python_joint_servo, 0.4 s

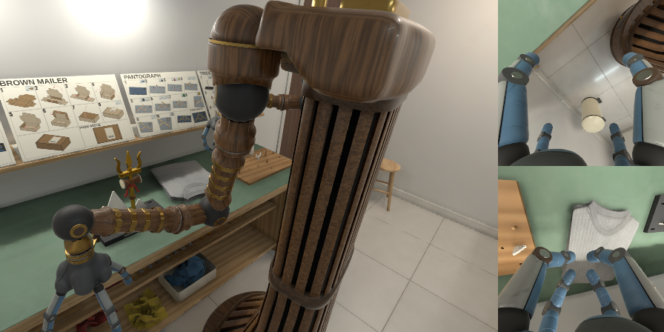R joints 72 66 -99 117 70 -80 10, 590 -284 193, 9 23 -97, 81 55 21, 37, tips 0 -28 179, 28 0 179, 0 29 179, -29 0 179. L joints -46 21 114 123 -20 -113 12, 305 548 68, 0 0 -100, 0 -100 0, 195, tips 0 110 179, 110 0 179, 0 -110 179, -110 0 179. Torso joints 472. Base. Camera -283 774 791, 47 -76 -45, -82 -56 10
right.servo_j([1.261, 1.156, -1.725, 2.034, 1.226, -1.392, 0.174])
right.gripper.move(0.037)
right.move_thumb(0.000, -0.028, 0.179)
right.move_index(0.028, 0.000, 0.179)
right.move_middle(0.000, 0.029, 0.179)
right.move_ring(-0.029, 0.000, 0.179)
left.servo_j([-0.801, 0.362, 1.993, 2.149, -0.357, -1.970, 0.209])
left.gripper.move(0.195)
left.move_thumb(0.000, 0.110, 0.179)
left.move_index(0.110, 0.000, 0.179)
left.move_middle(0.000, -0.110, 0.179)
left.move_ring(-0.110, 0.000, 0.179)
torso.move(0.472)
base.move(0.000, 0.000, 0.000)

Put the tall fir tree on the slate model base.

right.servo_j([1.405, 1.217, -1.714, 1.981, 1.314, -1.385, -0.027])
right.move_index(0.029, 0.000, 0.179)
left.servo_j([-0.802, 0.362, 1.992, 2.150, -0.358, -1.971, 0.210])
